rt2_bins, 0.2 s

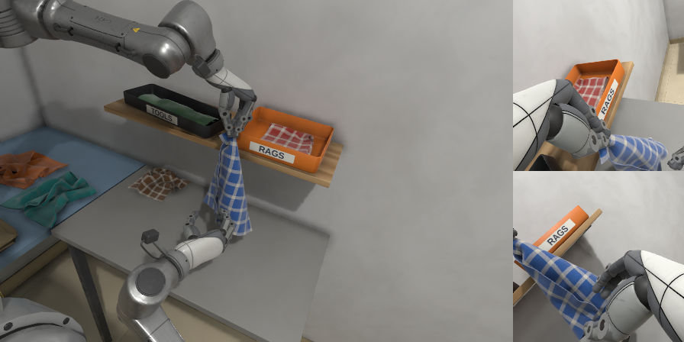R 515 -104 250, 86 49 -15, 50 -87 0, 44, tips 14 21 134, 25 81 135, 7 81 135, -12 81 131. L 611 -109 442, -3 0 -100, -74 67 2, 0, tips 17 -43 134, 24 -51 135, 7 -54 135, -12 -52 131. Base. Camera 62 -352 752, 78 25 -57, 38 -91 13

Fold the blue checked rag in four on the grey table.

0 135 127 125 132 121 134 146 128 128 128 128 128 128 128 128 128 128 128 128 128 128 128 128 128 128 254 128 128 128 128 128 128 128 128 128 128 128 128 128 128 128
